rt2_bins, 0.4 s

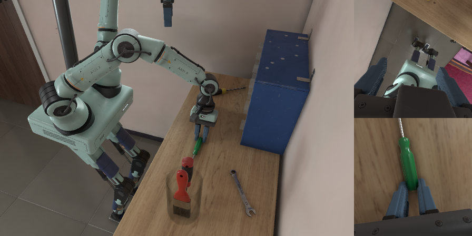R 438 -27 16, 0 -22 -97, -100 0 0, 21. L 212 236 359, 0 0 -100, 32 -95 0, 94. Camera 588 -718 761, -25 69 -67, 94 33 -1

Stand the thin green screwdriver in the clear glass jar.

0 128 126 147 128 128 128 254 128 128 128 128 128 128 0
